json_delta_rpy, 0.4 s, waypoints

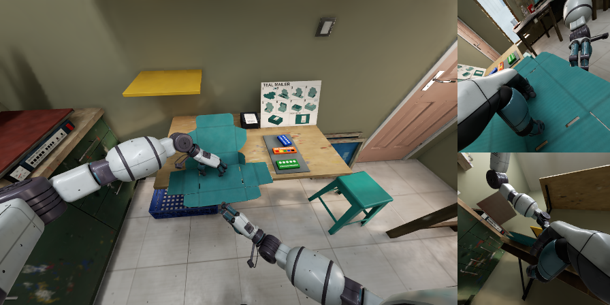R 462 -5 735, 65 64 -41, 29 30 91, 28, tips 21 34 153, 30 82 155, 6 82 155. L 646 46 823, 7 -1 -100, 7 100 -1, 66, tips 22 -16 153, 30 -99 154, 6 -105 154. Base. Head -4 47. Camera 166 -6 1489, 68 -5 -73, -7 -100 0

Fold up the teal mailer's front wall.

{"right": {"position": {"x": 14.9, "y": 15.3, "z": 3.3}, "rotation": {"roll": -1.5, "pitch": 1.5, "yaw": -1.4}, "grip": 0.24, "thumb": {"thumb_x": -0.2, "thumb_y": 0.2, "thumb_z": 0.1}, "index": {"index_x": 0.0, "index_y": 0.2, "index_z": 0.0}, "middle": {"middle_x": 0.0, "middle_y": 0.2, "middle_z": 0.1}}, "left": {"position": {"x": 0.0, "y": 1.0, "z": -15.5}, "rotation": {"roll": 0.0, "pitch": -0.2, "yaw": 0.0}, "grip": 0.61, "thumb": {"thumb_x": -1.0, "thumb_y": 3.7, "thumb_z": 0.3}, "index": {"index_x": 0.0, "index_y": -5.3, "index_z": 0.0}, "middle": {"middle_x": 0.1, "middle_y": 0.5, "middle_z": 0.1}}}
